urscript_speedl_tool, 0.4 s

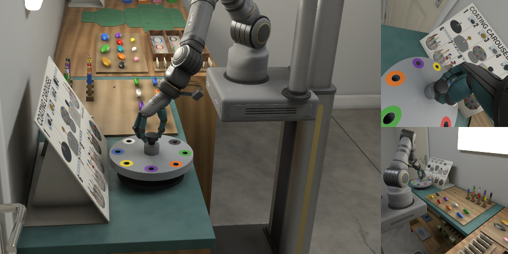R -70 673 1365, 1 100 0, -89 1 -46, 29, tips 10 19 104, 19 60 106, 4 60 105. Base. Camera 785, 2 43 90, 100 -5 0

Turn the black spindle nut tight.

speedl(in_tool([-0.001, 0.000, 0.000, -0.01, 0.00, 1.97]), a=5)
rq_move(211)
set_thumb([0.000, 0.000, 0.000])
set_index([0.000, 0.000, 0.000])
set_middle([0.000, 0.000, 0.000])
set_base([0.000, 0.000, 0.000])
